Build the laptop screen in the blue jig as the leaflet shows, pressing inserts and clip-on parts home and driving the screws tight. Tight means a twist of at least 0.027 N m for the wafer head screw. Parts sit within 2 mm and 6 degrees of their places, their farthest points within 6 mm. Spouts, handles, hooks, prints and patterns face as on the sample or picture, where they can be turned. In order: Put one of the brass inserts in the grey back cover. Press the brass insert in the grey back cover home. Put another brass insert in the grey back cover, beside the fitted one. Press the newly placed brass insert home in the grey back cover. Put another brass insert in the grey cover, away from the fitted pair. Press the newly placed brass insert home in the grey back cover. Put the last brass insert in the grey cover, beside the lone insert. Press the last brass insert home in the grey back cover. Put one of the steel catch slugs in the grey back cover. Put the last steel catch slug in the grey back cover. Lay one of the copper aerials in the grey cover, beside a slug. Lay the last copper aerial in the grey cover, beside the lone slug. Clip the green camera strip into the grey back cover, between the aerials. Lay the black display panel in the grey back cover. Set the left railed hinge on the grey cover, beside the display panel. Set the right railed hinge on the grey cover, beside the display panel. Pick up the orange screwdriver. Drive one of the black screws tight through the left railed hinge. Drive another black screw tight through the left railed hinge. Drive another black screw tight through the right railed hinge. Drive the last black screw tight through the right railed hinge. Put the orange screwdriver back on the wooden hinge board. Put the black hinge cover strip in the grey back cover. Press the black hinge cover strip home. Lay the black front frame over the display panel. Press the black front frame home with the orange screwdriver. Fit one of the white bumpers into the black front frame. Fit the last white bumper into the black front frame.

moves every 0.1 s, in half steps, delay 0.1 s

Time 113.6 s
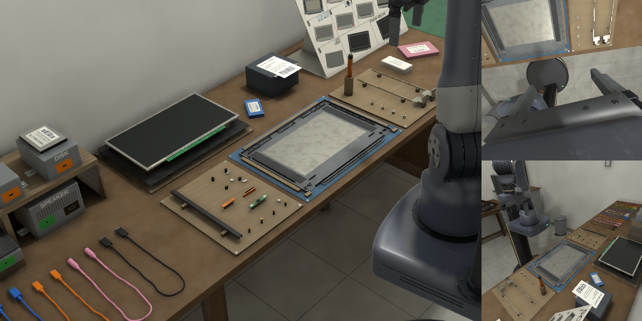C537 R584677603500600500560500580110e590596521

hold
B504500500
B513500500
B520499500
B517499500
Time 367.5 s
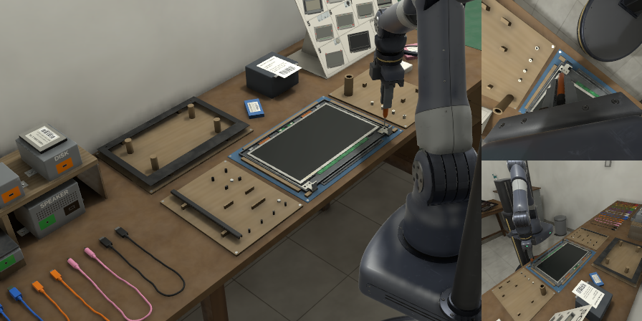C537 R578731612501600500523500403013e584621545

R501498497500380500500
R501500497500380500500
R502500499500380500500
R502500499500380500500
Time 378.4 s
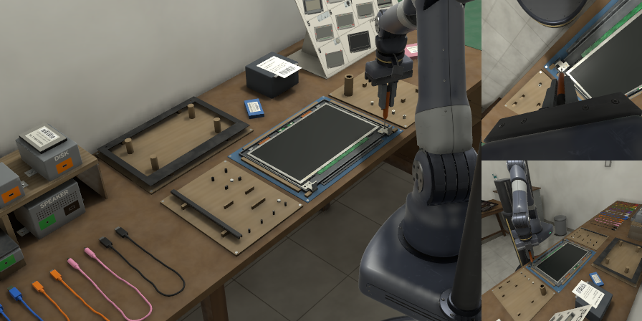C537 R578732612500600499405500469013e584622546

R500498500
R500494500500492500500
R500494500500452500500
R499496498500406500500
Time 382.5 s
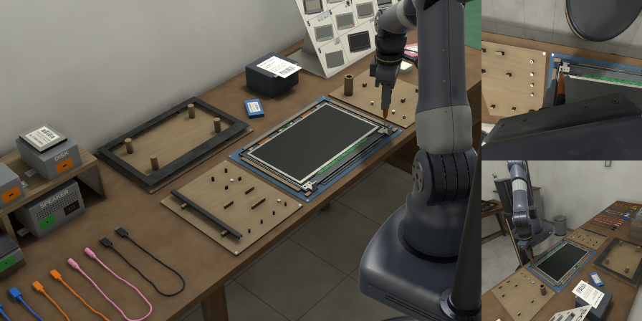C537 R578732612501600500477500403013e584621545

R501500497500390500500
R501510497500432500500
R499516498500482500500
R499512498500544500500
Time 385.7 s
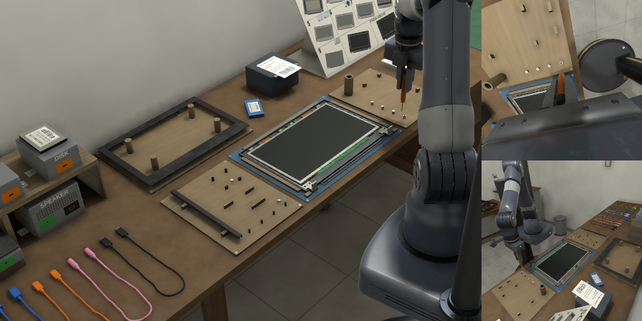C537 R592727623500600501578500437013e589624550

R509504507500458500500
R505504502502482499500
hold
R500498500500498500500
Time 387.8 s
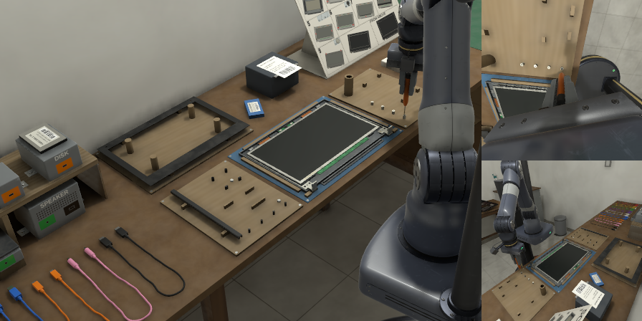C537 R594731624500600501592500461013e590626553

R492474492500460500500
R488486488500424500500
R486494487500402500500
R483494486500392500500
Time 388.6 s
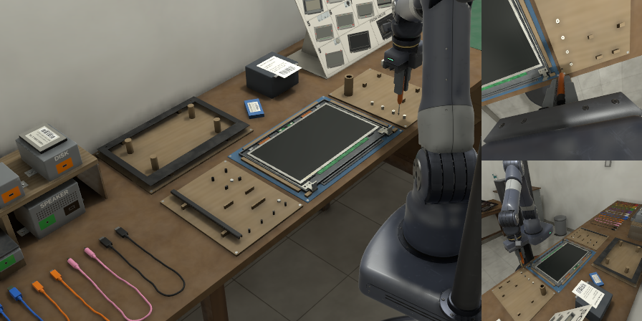C537 R588726619500600500568500573013e588623548

R483498486500390500500
R482500484500390500500
R482500484500388500500
R482500484500390500500
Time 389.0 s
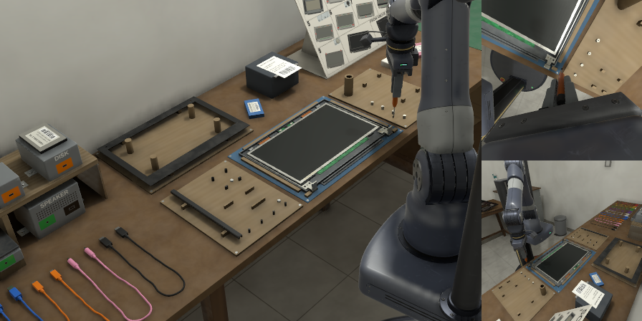C537 R584726616500600500492500600013e586621545

R482502484500388500500
R483502486500390500500
R485502485500390500500
R486504487501394502500
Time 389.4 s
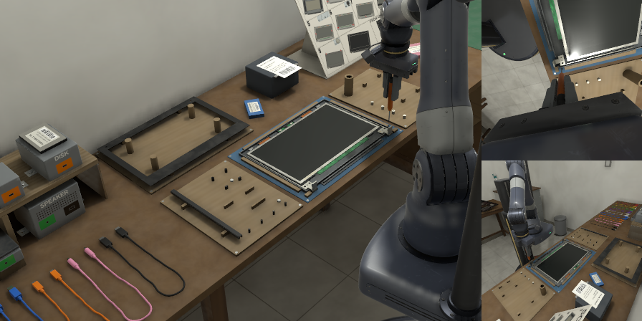C537 R581727613500600499421501561013e585620543

R489510490501426502500
R492512492500460500500
R497508497500484500500
hold
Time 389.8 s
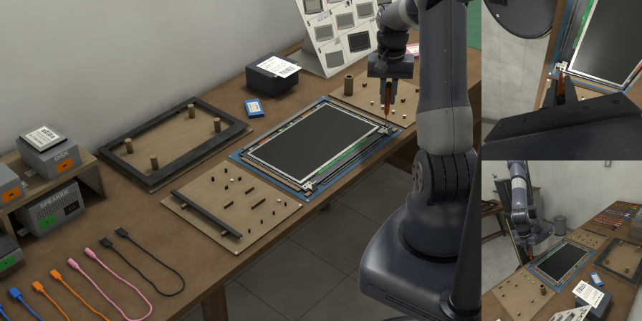C537 R578729611500600499402500518013e584620543

hold
hold
hold
R499500498
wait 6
R494500496500494500500
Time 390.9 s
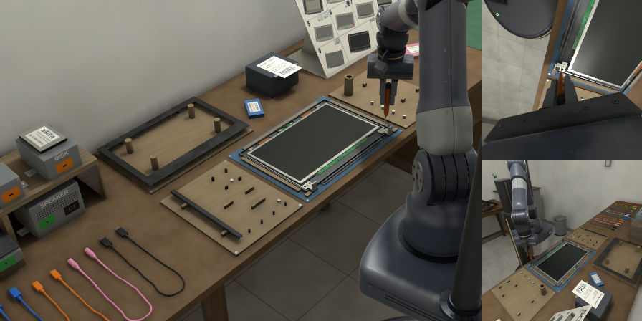C537 R578729611500600499402500518013e584620543

R486502493500490500500
R485504491500490500500
R489508494500494500500
R494508496500496500500
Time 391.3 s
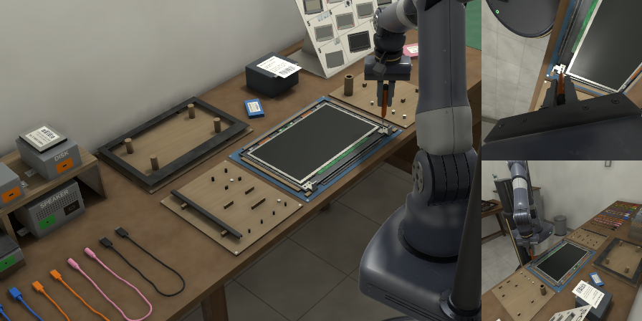C537 R576730610500600499401500512013e583620543

R497508499
R500506500
R500506500
hold
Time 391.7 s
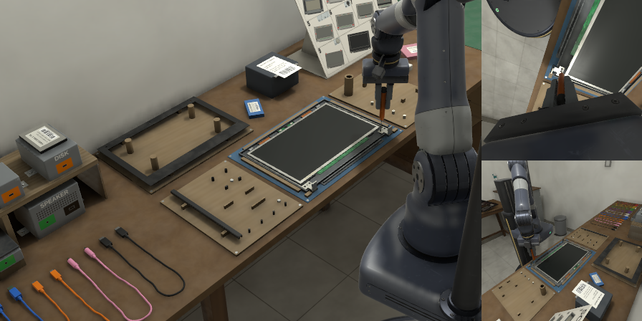C537 R575731609500600499401500510013e583620543

hold
R500500500
R502494499
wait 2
R500502500
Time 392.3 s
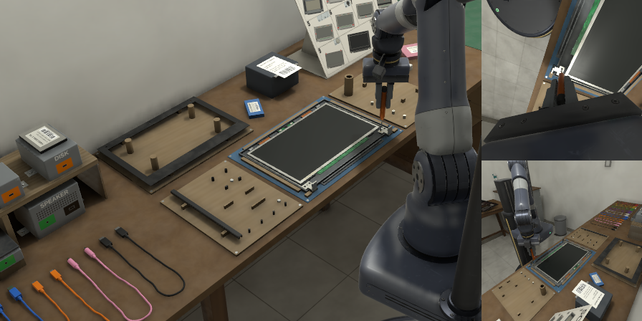C537 R575731609500600499401500510013e583620543

R500504500
R500506500
R500506500
hold
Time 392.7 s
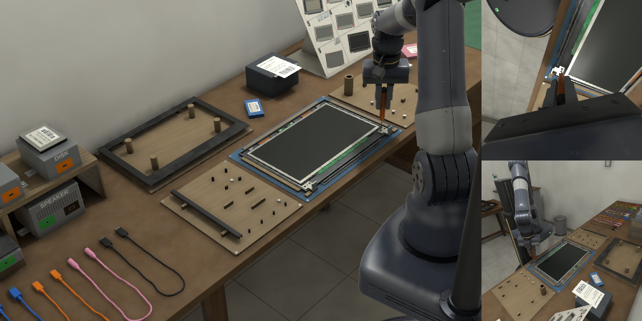C537 R575732609500600499401500510013e583621543

hold
R499504498
R499506498500508500500
R499506498500550500500
R499506498500594500500
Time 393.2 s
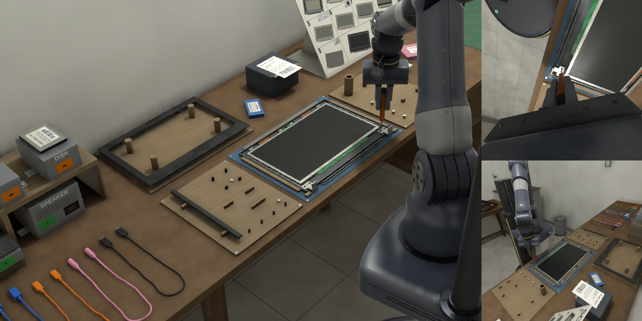C537 R575732609500600499402500518013e583621544

R499506498500614500500
R499506498501622502500
R499506498501622502500
R499506498501620502500
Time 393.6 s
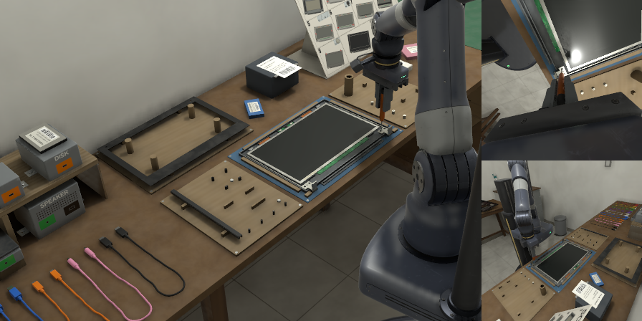C537 R575732609500600500448500585013e583621543

R500506500501622502500
R500506500501620502500
R498506501501620502500
R498506501500622500500
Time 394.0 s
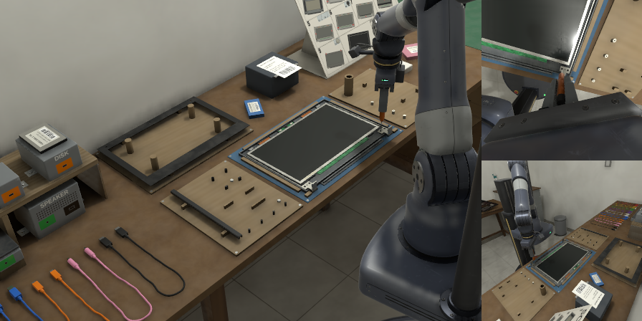C537 R575732609499600500534500594013e583620543

R498506501500622500500
R500506500503620501500
R500506500503620501500
R501506502500622500500
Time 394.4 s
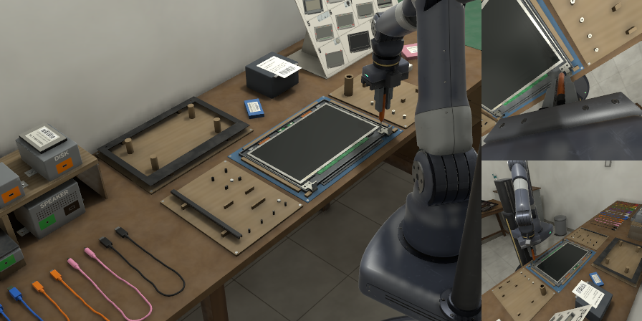C537 R575732609500600501595500533013e583620543

R501506502500622500500
R500506500502620499500
R502506499502620499500
R502506499500622500500
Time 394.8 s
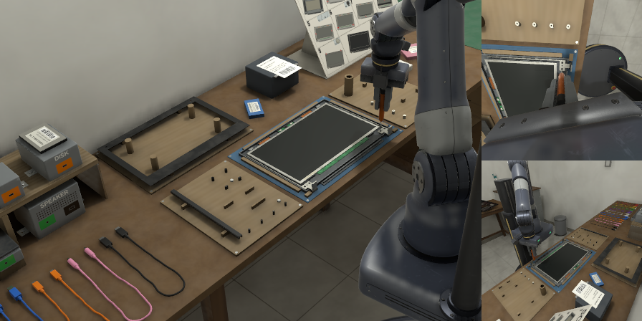C537 R575732609501600501584500446013e583620543

R502506499500620500500
R502506499499620498500
R502506499499620498500
R502506499500620500500
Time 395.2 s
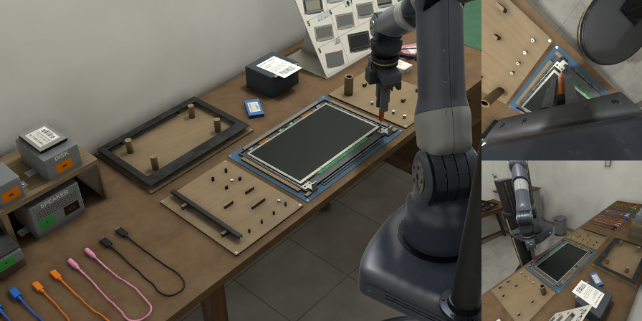C537 R575732609501600500511500401013e582620543

R502506499500622500500
R502506499500622500500
R501506497500622500500
R501506497500612500500
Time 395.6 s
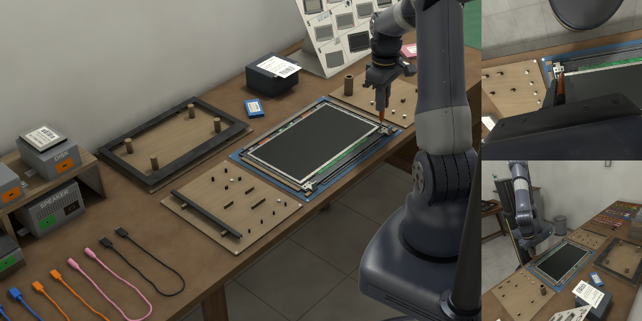C537 R575732609501600500429501430013e582621544

R501506497498572501500
hold
hold
hold
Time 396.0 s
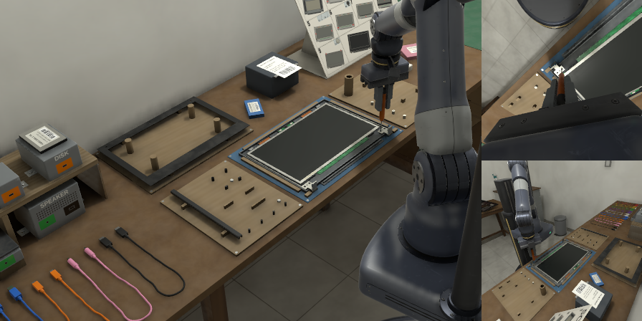C537 R575732609501600499406500466013e583621544

R499500498
R499496498500492500500
R499496498500452500500
R502498499500406500500
R502498499500384500500
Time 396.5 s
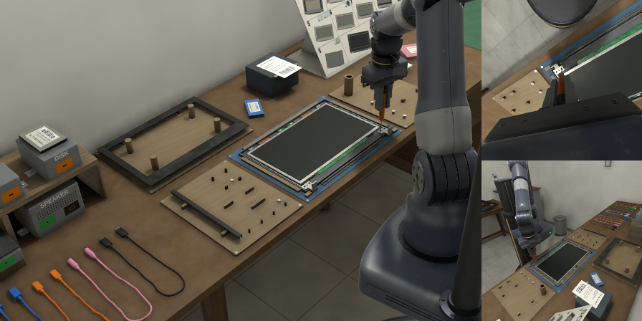C537 R575732609501600499418500443013e583621543

R499498498500382500500
R499500498500380500500
R500500500500380500500
R502500499500382500500
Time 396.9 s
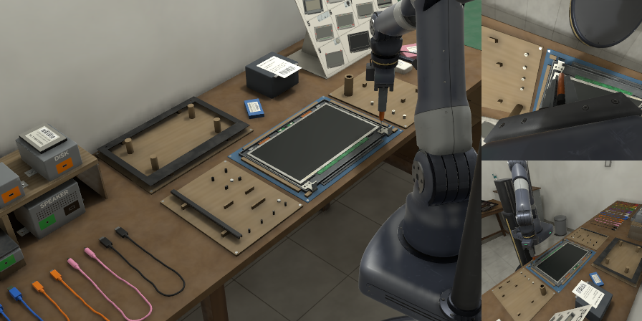C537 R575732609501600500492500400013e582620543

R501498497500380500500
R501498497500380500500
R500500500500382500500
R500500500500380500500
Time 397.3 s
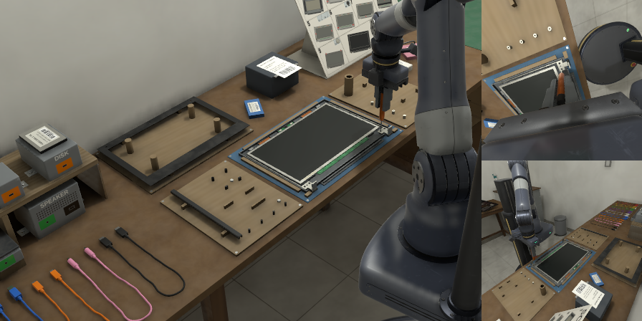C537 R575731609501600501573500432013e583620543

R500500500500380500500
R502498499500380500500
R502498499500382500500
R500498500502380499500
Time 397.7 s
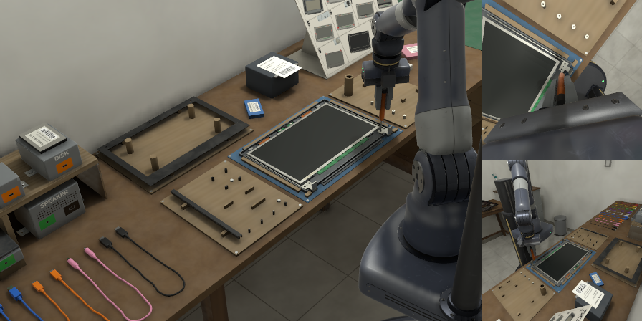C537 R575731609500600501599500514013e583620543

R500500500502380499500
R500500500500380500500
R500500500499380498500
R500500500500380500500
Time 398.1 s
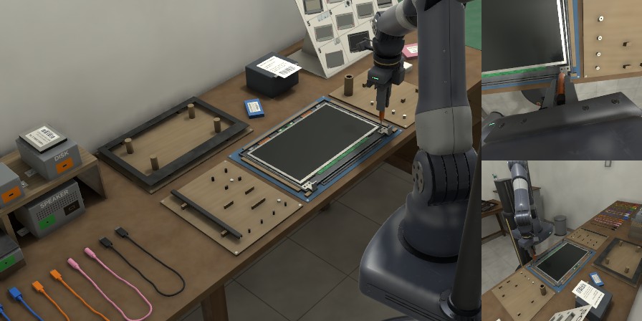C537 R575731609499600501550500586013e583620543

R499500498500382500500
R502498499500380500500
R502498499500380500500
R500500500500380500500
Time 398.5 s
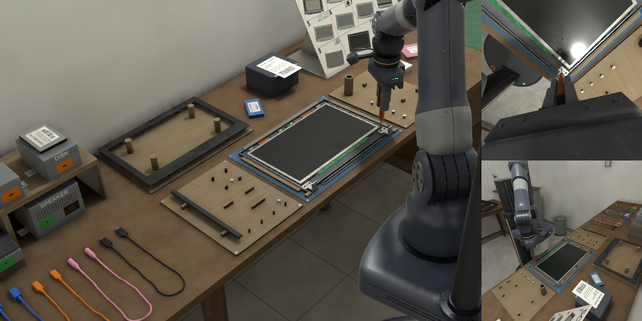C537 R575731609499600500464500593013e583620543

R500500500500382500500
R499498498500380500500
R499500498500388500500
R500504500502430499500
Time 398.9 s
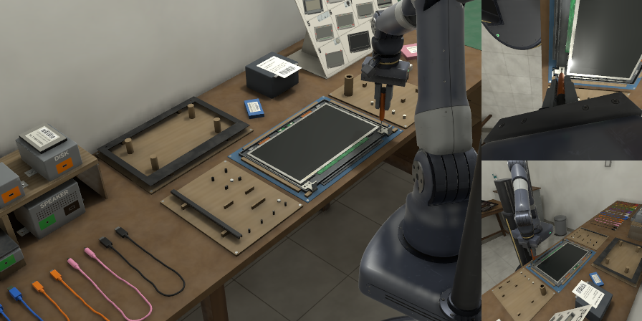C537 R575731609500600499405500531013e583621544

R500508500500482500500
R501506497500546500500
R501506497501596502500
R501506497501616502500
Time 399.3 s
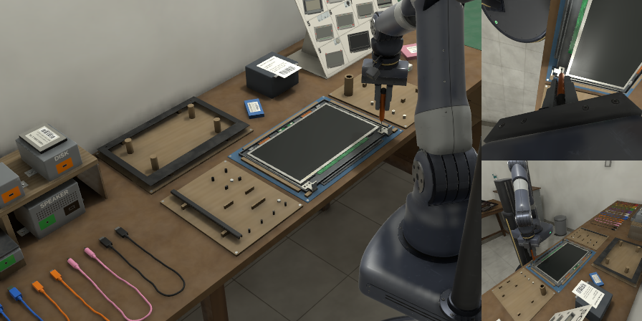C537 R575732609500600499406500534013e583621544

R500506500498622501500
R500506500498622501500
R499506498500622500500
R499506498502624499500
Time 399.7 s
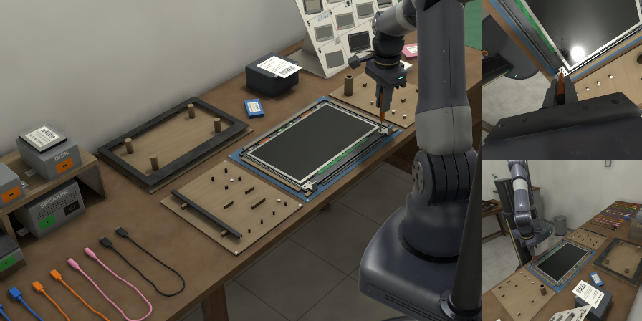C537 R575732609499600499468500595013e583621544

R499506498500622500500
R500506500501622502500
R500506500501622502500
R500506500500622500500
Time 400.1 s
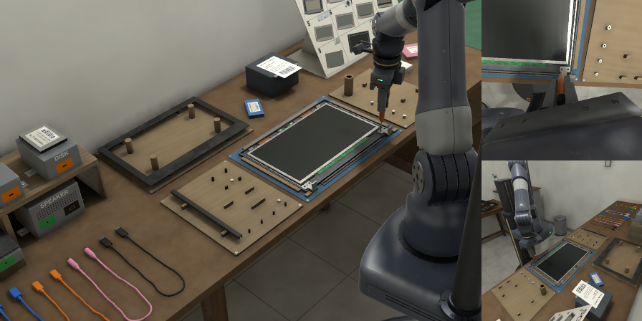C537 R575732609499600501554500584013e583620543

R500506500500622500500
R500506500500620500500
R500506500502620499500
R500506500502624499500
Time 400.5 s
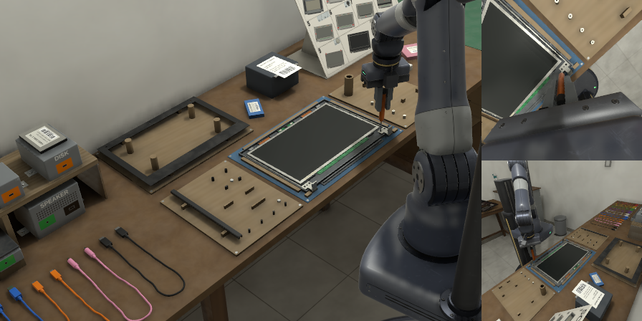C537 R575732609500600501599500511013e583620543

R500506500500622500500
R502506499500622500500
R502506499500622500500
R502506499502624499500
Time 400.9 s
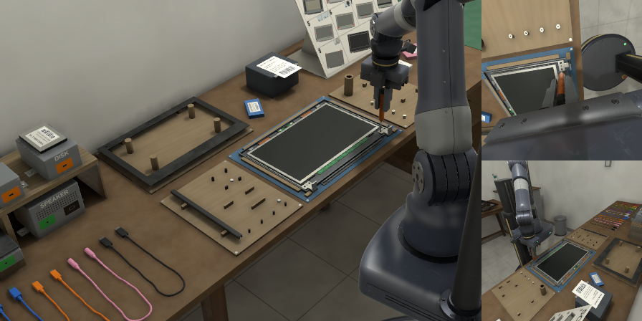C537 R575732609501600501570500429013e583620543

R502506499500622500500
R502506499500622500500
R502506499500622500500
R502506499500622500500
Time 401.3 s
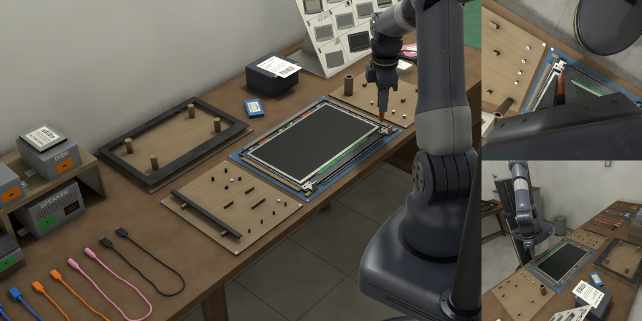C537 R575732609501600500488500401013e583621543

R502506499500622500500
R502506499499624498500
R500506500499614498500
R501506497500570500500
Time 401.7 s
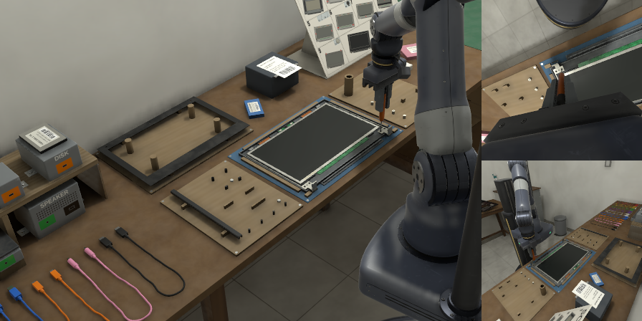C537 R575732609501600499415500447013e583621544

R501506497500526500500
hold
hold
R500500500
R500496500500494500500
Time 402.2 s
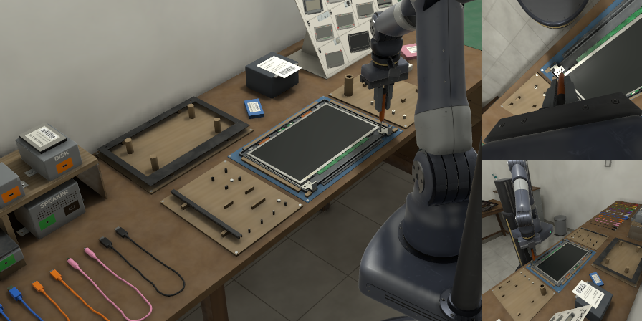C537 R575732609501600499406500465013e583621544

R500496500500452500500
R501498497500406500500
R501498497500384500500
R499498498500384500500
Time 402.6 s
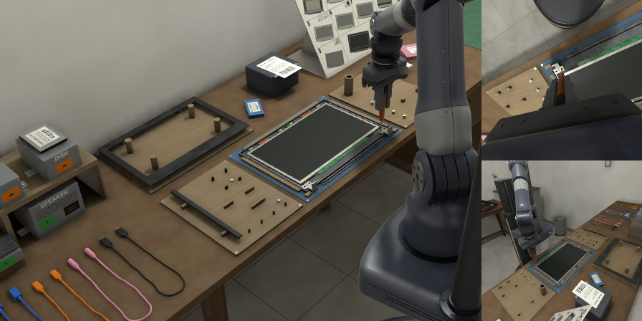C537 R575732609501600499425500434013e583621543

R500500500500382500500
R500500500500380500500
R502500499500380500500
R501498497500380500500
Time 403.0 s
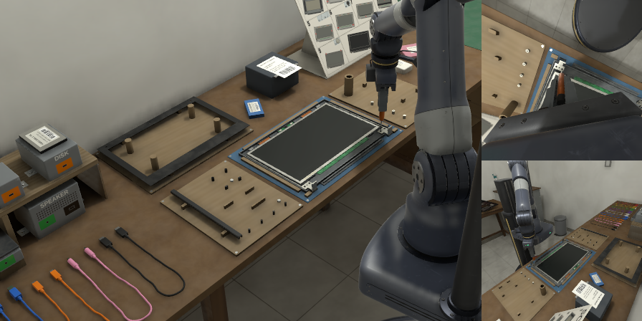C537 R575732609501600500503500400013e582620543

R501498497500382500500
R500500500500380500500
R500500500500380500500
R500498500500380500500
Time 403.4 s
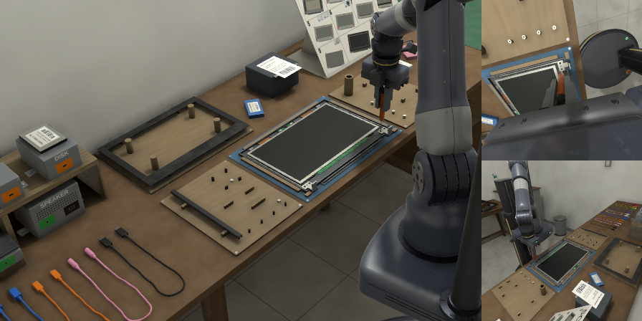C537 R575732609500600501580500440013e583620543

R502498499500380500500
R502500499500380500500
R500500500500380500500
R500500500502380499500
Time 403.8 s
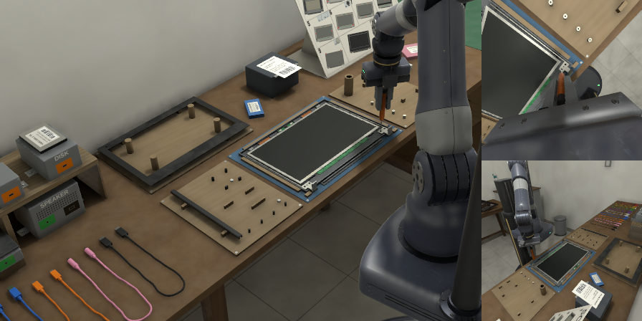C537 R575732609499600501597500525013e583620543

R500500500502380499500
R500498500499382498500
R500498500499380498500
R499500498500380500500
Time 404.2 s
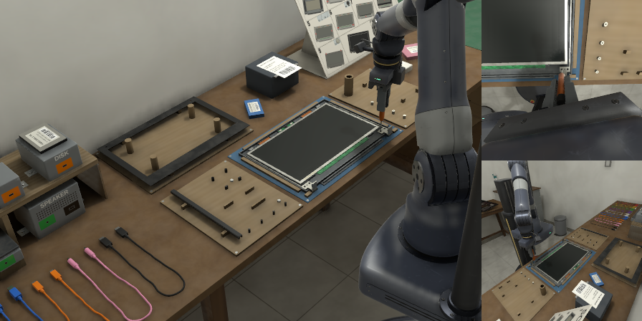C537 R575732609499600500541500591013e583620543

R501500497500380500500
R502500499500380500500
R500498500500380500500
R500498500500382500500
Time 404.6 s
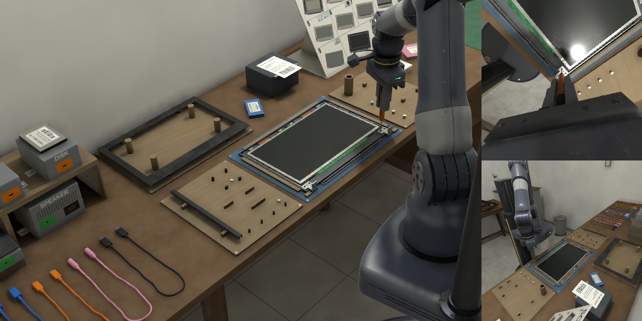C537 R575732609499600500454500589013e583620543

R500500500500380500500
R500500500500388500500
R499504498500430500500
R499508498500484500500
